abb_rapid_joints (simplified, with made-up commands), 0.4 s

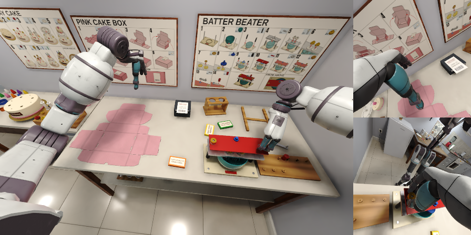R joints 76 62 -82 98 111 -97 -116, 504 -360 192, 0 -1 -100, -88 48 -1, 19, tips 21 38 153, 34 77 154, 8 77 154. L joints 53 39 -26 103 39 -92 28, 743 287 347, 0 0 -100, -100 0 0, 119, tips 21 13 152, 30 -130 154, 6 -130 154. Torso joints 568. Base. Camera 108 10 748, 68 8 -73, 12 -99 0
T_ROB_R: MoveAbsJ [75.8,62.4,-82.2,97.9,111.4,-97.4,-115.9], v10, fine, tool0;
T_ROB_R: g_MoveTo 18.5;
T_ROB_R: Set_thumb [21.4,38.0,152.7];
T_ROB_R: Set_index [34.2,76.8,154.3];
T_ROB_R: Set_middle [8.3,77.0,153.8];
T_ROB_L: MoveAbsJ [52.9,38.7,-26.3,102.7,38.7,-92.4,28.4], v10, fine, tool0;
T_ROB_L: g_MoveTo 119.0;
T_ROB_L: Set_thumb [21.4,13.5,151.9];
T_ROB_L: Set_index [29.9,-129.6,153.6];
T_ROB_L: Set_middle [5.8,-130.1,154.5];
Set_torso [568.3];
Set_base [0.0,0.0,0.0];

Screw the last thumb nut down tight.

T_ROB_R: MoveAbsJ [71.4,72.1,-79.4,103.0,117.0,-72.3,-85.9], v100, fine, tool0;
T_ROB_R: g_MoveTo 3.6;
T_ROB_R: Set_thumb [22.9,54.2,147.9];
T_ROB_R: Set_index [32.6,69.1,152.2];
T_ROB_R: Set_middle [8.0,70.4,151.3];
T_ROB_L: MoveAbsJ [52.8,38.7,-26.3,102.7,38.6,-92.3,28.4], v10, fine, tool0;
Set_base [-0.1,0.1,0.0];
